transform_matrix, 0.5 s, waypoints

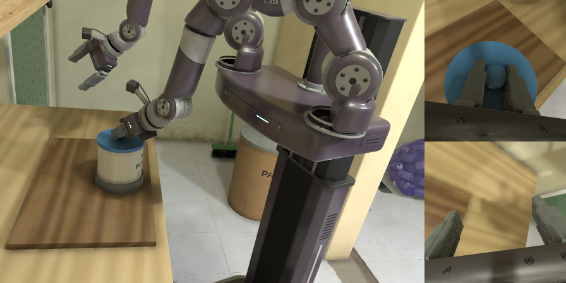R 435 -470 253, 57 -43 -70, 11 -80 59, 94. L 380 -210 174, 30 -72 -62, -92 -39 0, 28. Base. Camera 667 662 632, -50 -75 -45, -86 48 15
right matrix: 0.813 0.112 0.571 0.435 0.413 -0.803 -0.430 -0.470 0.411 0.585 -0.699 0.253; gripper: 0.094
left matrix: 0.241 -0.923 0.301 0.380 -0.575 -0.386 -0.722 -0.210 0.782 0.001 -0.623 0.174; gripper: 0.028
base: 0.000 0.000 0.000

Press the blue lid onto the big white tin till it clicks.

right matrix: 0.814 0.113 0.570 0.436 0.413 -0.803 -0.430 -0.470 0.410 0.585 -0.700 0.253
left matrix: 0.250 -0.922 0.295 0.380 -0.587 -0.387 -0.711 -0.209 0.770 0.004 -0.638 0.176; gripper: 0.000
